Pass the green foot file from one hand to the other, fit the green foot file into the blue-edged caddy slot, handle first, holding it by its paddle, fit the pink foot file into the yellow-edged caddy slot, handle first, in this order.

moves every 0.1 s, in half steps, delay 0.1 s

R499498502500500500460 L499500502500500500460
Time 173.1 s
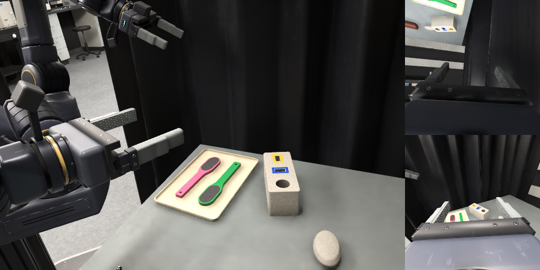C527 R480548355574507567567500426110e366521340 L479539461583550476528500596110e369483515

R508504518499500502460 L498516496499500502460
R523514541496500502460 L495542485497498505460
R537530565491498508500 L487568479494494515500
R543546578481498517460 L479588476491490525460
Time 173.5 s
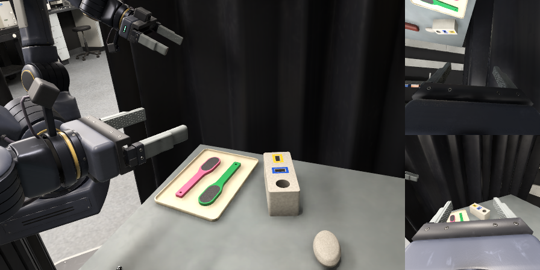C527 R483550360574509567567500426091e367520339 L479545459582552476527502596093e371483514

R538556575474498522461 L471590481485486531460
R529560565469498526500 L468586484484484532472
R521558551470498529500 L467574486483482530500
R514556540470498529500 L469568487481480529500
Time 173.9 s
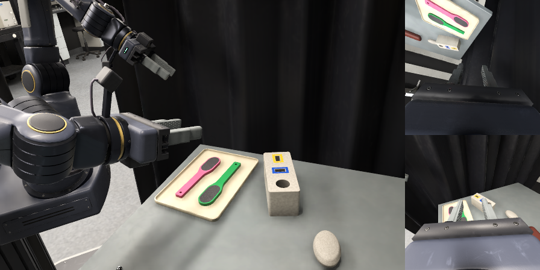C527 R490562374569533564569497428044e378510341 L473563455572566478515516598044e378482509

R510552531471498527500 L472562484481478526500
R506548526469498526500 L478556483480478523500
R504548525470496529500 L480548482477476519500
R502546524470496529500 L487540483475474516500
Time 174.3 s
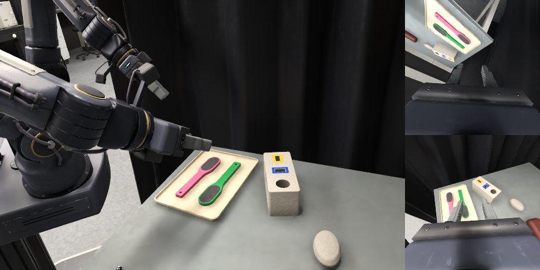C527 R492573380559559556571495430044e391497351 L468575451563574479496531595044e384482505

R500544523471496527500 L493530480473474510500
R499544522470498529500 L500524477473474507500e506498446
R497538521473498526500 L506512478473476503500
R498532520475498523500 L511504481475478499500
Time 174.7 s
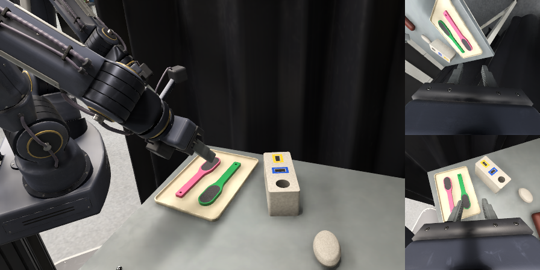C527 R493582385544579542573496432044e405488364 L468581447562575476477547585044e387482496

R498530520475496523500 L512500484474478497500
R499530522474496525500 L517492482471478495500
R500532528472496528500 L524482482468480491500
R502532536473494531500 L527474481468480488500
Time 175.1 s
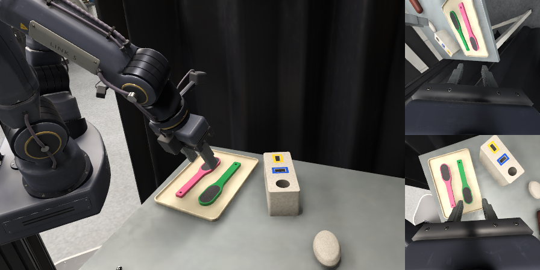C527 R493589389528592528576497435044e415485372 L471581443568568472466562570044e391483493

R508534546476492530500 L527468481467482486500
R521536567485490522500 L525464480468484484500
R535536587496488511500 L523462483469486485500
R543526589512490495500 L517468487475490488500
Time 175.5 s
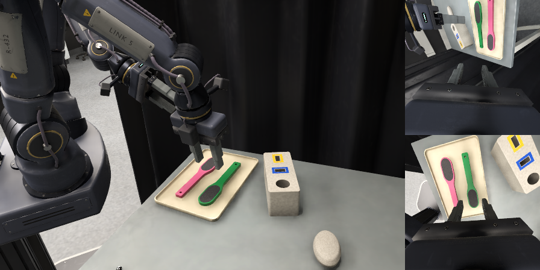C527 R496597400509598516580502440044e431485385 L477575439577554467466579550044e399486500

R545514579524490482500 L511474493483494490500
R539504564530492476500 L504484493491498492500
R535498552528494475500 L502490497495498497500
R525498537524496479500
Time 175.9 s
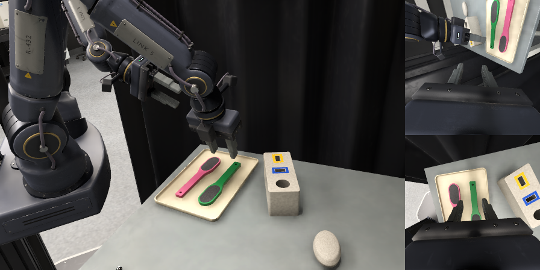C527 R505600416517594531584502445044e441488389 L479571437582546465469586540044e402487503

R517498523516498484500 L499498502498500499500
R509498512510500490500 L497498501
R503498506
hold
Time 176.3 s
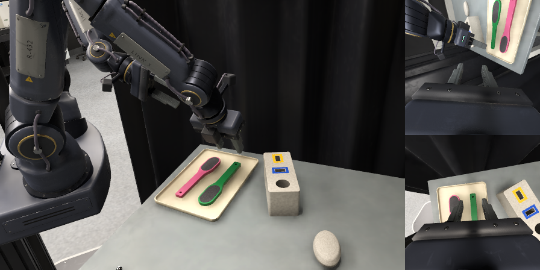C527 R509600420525588540585500447044e443490385 L480570437582545465469587539044e402487503

R499498502501500498500
hold
hold
hold
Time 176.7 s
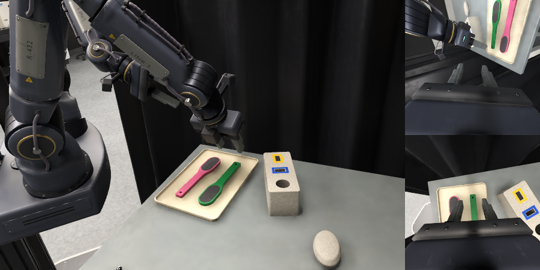C527 R509600420526588541585500447044e443490385 L480570437582545465469587539044e402487503

hold
hold
R497498501 L495498501
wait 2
R497496501
hold
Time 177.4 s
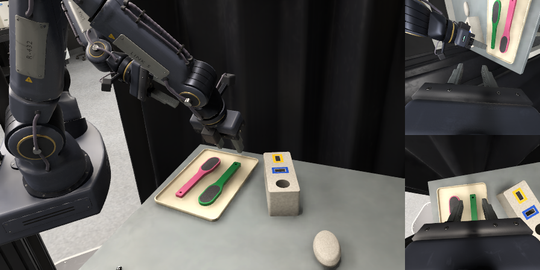C527 R509600420526588541585500447044e443490385 L479570437582545465469587539044e402487503

R498502503
R505520512
R510540519
R510554519
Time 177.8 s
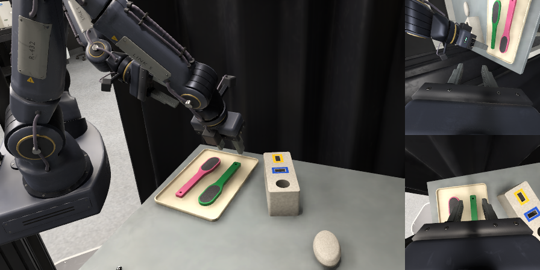C527 R509603422526588541585500447044e444491385 L479570437582545465469587539044e402487503

R505556515
R502546508
R501530503
R498516499 L497498501
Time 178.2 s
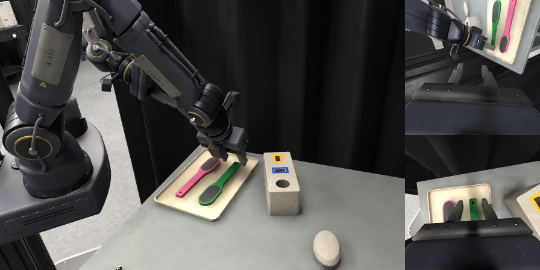C527 R511613424526588541585500447044e454496386 L479570437582545465469587539044e402487503

R497510501
hold
hold
hold
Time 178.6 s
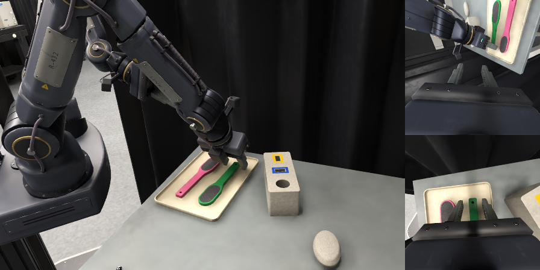C527 R511615424526588541585500447044e456498385 L479570437582545465469587539044e402487503

R497498501500500500460
R497498501500500500460
R499498502500500500460
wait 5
R497498501500500500468
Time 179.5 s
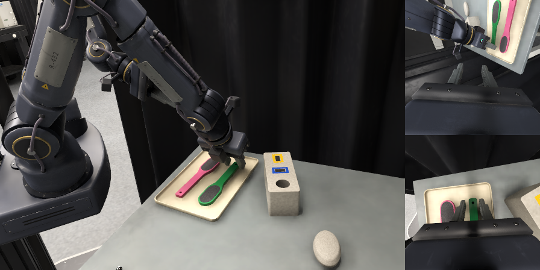C527 R511615424526588541585500447025e456498385 L479570437582545465469587539044e402487503

hold
hold
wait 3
R500472504
R503446511
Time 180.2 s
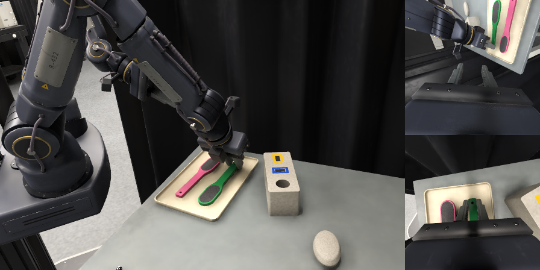C527 R511615424526588541585500447019e456498385 L479570437582545465469587539044e402487503

R505424519506506506500
R506422526511514513500
R506428529514522520500
R507440532518524522500
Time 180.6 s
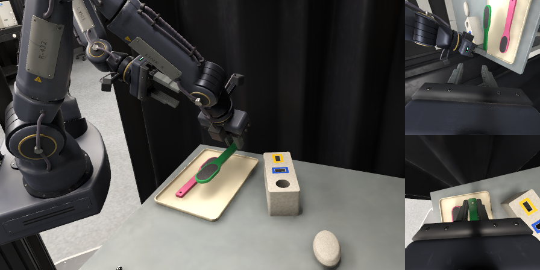C527 R512601429523587544581508441019e448492389 L479570437582545465469587539044e402487503

R508448534519526523500
R511450536519526523500
R514452540518526524500
R516456541518524524500
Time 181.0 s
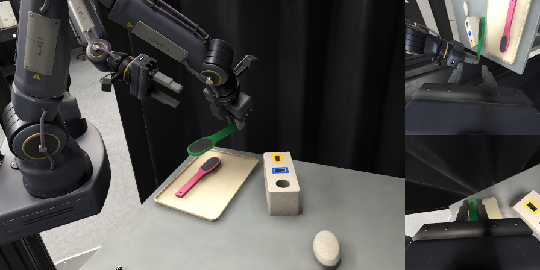C527 R515590435518584551566528430019e445490392 L479570437582545465469587539044e402487503

R518456545518524522500
R522460542517522519500
R521468540511516513500
R519478532507510508500
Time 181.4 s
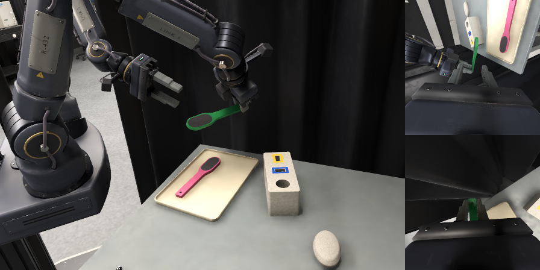C527 R519582444514580558548546425019e447491395 L479570437582545465469587539044e402487503

R513486521
R506490513502502501500
hold
hold
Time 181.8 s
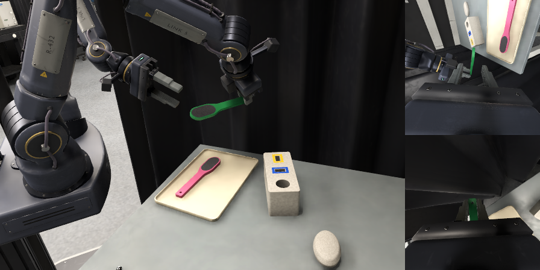C527 R522579448514579559545549425019e448492398 L479570437582545465469587539044e402487503

hold
hold
R499498502
hold
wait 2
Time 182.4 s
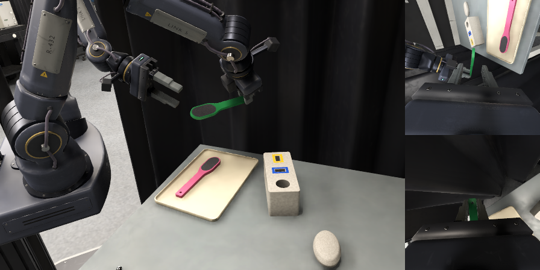C527 R522579448514579559545548425019e449492398 L479570437582545465469587539044e402487503

L517510491
L538522482
R498498499 L555530476499498497500
L561532475
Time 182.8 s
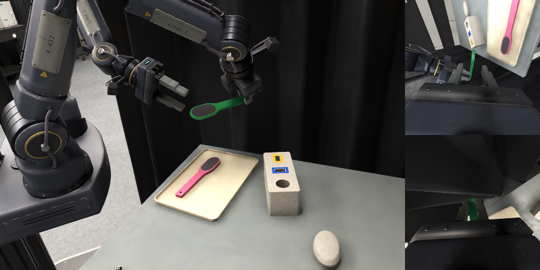C527 R522579448514579559545548425019e449492398 L485573435582545465469587539044e406489502

L556530474
L547524478
L532518484
L521512491
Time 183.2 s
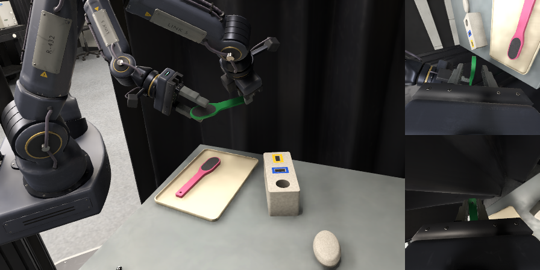C527 R522579448514579559545548425019e448492398 L496579430583544465470587538044e418496497

L509506496
hold
L497498501
L497498501501500498460
L497498501501500498460
